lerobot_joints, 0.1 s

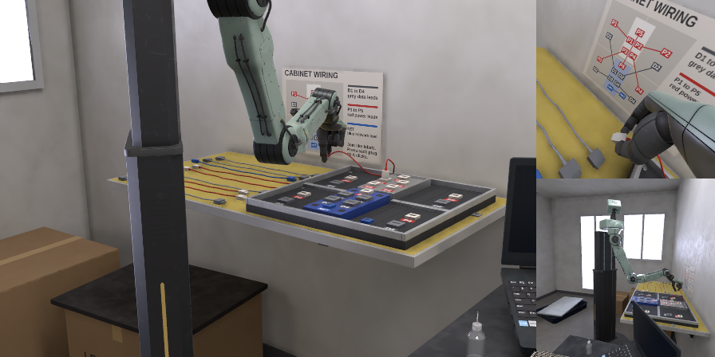R joints -55 20 88 9 -61 -2, 420 576 76, -1 21 -98, 53 83 18, 5, tips 20 39 149, 21 72 150, 8 54 76, -14 51 68. Torso joints 731. Base. Camera -87 -1481 531, 15 96 -24, 99 -16 -2
{"j1.pos": -54.8, "j2.pos": 19.7, "j3.pos": 88.4, "j4.pos": 8.5, "j5.pos": -61.2, "j6.pos": -1.8, "grip.pos": 4, "thumb_x.pos": 19.8, "thumb_y.pos": 38.7, "thumb_z.pos": 149.0, "index_x.pos": 21.3, "index_y.pos": 71.7, "index_z.pos": 150.3, "middle_x.pos": 7.9, "middle_y.pos": 53.9, "middle_z.pos": 75.7, "ring_x.pos": -13.6, "ring_y.pos": 51.5, "ring_z.pos": 67.6, "t1.pos": 731.4, "forward.pos": 0.0, "left.pos": 0.0, "turn_left.pos": 0.0}

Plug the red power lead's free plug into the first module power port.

{"j1.pos": -53.4, "j2.pos": 18.1, "j3.pos": 91.2, "j4.pos": 11.4, "j5.pos": -61.4, "j6.pos": -12.9, "grip.pos": 0, "thumb_x.pos": 21.3, "thumb_y.pos": 48.5, "thumb_z.pos": 146.0, "index_x.pos": 22.5, "index_y.pos": 62.2, "index_z.pos": 147.3, "middle_x.pos": 7.9, "middle_y.pos": 53.7, "middle_z.pos": 75.7, "ring_x.pos": -13.6, "ring_y.pos": 51.4, "ring_z.pos": 67.5, "t1.pos": 731.4, "forward.pos": -0.1, "left.pos": 0.0, "turn_left.pos": 0.0}
